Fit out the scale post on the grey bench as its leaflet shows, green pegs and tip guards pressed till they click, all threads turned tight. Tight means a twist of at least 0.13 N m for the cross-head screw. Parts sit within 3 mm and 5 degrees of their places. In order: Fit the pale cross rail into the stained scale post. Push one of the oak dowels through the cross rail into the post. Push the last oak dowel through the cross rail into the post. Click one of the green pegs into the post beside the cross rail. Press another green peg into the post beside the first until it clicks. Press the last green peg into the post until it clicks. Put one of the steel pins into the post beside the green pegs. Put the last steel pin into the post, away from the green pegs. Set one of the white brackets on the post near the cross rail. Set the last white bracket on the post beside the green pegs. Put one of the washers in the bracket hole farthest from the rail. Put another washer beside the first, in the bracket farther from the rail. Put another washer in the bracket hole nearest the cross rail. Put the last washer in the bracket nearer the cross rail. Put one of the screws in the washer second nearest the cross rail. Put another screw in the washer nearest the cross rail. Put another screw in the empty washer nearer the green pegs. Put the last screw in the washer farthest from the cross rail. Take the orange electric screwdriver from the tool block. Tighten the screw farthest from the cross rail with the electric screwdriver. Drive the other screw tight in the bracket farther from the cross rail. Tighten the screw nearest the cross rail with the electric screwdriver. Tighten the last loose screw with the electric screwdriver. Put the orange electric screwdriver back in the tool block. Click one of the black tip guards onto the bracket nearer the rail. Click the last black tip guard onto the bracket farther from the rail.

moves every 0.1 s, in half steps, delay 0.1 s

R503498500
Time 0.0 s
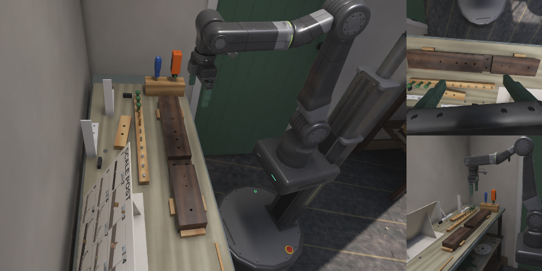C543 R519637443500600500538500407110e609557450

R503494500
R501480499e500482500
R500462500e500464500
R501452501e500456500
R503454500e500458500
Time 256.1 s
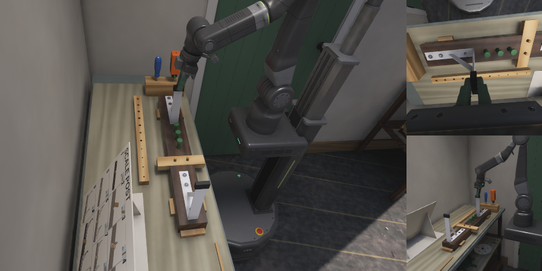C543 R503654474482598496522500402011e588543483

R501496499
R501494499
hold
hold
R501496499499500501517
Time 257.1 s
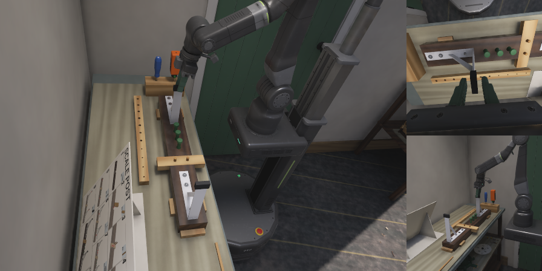C543 R503654474482598496522500402028e588543483

hold
hold
R501482501
R503462500
R514442495
R527432488
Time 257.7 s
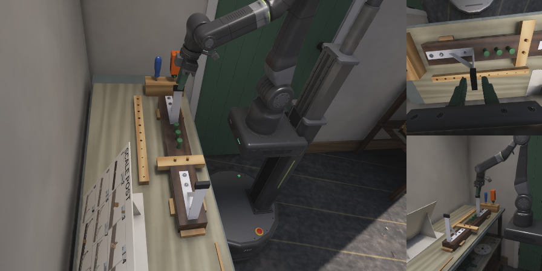C543 R503650473482598496522500402028e590542484

R533430483
R532440481
R520466487
R506488495
hold
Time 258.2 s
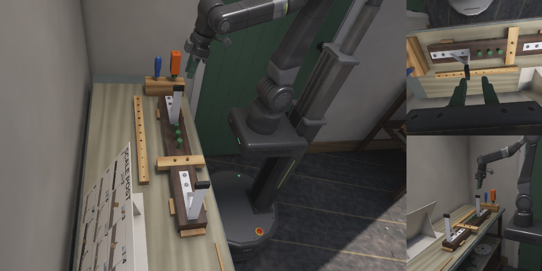C543 R510635470482598496522500402028e604542489

hold
hold
hold
hold
hold
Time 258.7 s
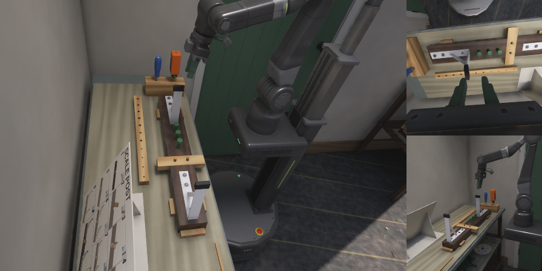C543 R510635469482598496522500402028e604542489

hold
hold
hold
hold
hold
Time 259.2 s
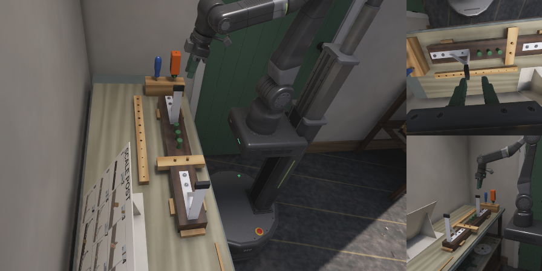C543 R510635469482598496522500402028e604542489

done
